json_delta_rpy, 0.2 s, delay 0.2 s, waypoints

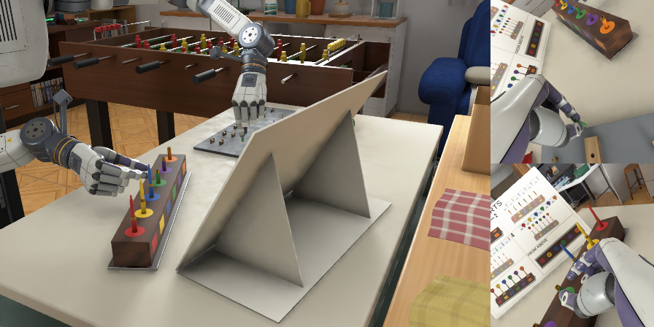R 424 110 80, 62 73 -28, 76 -65 0, 7, tips 15 31 124, 15 63 126, 6 44 74, -10 40 66, -21 39 60. L 418 426 74, 0 1 -100, -47 88 1, 0, tips 15 -38 125, 16 -53 126, 7 -45 65, -10 -42 57, -22 -41 52. Base. Camera 1098 -397 448, -58 71 -40, 78 63 0

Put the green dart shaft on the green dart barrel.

{"right": {"position": {"x": 0.2, "y": -0.1, "z": -0.1}, "rotation": {"roll": 0.1, "pitch": 0.1, "yaw": -0.1}, "grip": 0.07, "thumb": {"thumb_x": 0.0, "thumb_y": -0.1, "thumb_z": 0.0}, "index": {"index_x": -0.4, "index_y": 0.1, "index_z": 0.0}, "middle": {"middle_x": -0.1, "middle_y": 0.1, "middle_z": 0.2}, "ring": {"ring_x": 0.0, "ring_y": -0.8, "ring_z": -1.1}, "little": {"little_x": 0.3, "little_y": 0.1, "little_z": -0.6}}, "left": {"position": {"x": 2.1, "y": -27.1, "z": 3.7}, "rotation": {"roll": -0.2, "pitch": -0.2, "yaw": 10.0}, "thumb": {"thumb_x": 0.5, "thumb_y": -7.6, "thumb_z": -2.1}, "index": {"index_x": 1.0, "index_y": 7.5, "index_z": -2.3}, "middle": {"middle_x": 0.0, "middle_y": -0.1, "middle_z": 0.0}, "ring": {"ring_x": -0.2, "ring_y": 0.5, "ring_z": 0.2}, "little": {"little_x": 0.3, "little_y": 0.0, "little_z": -0.1}}, "base": {"forward": -0.1, "left": 0.3, "turn_left": 0.0}}
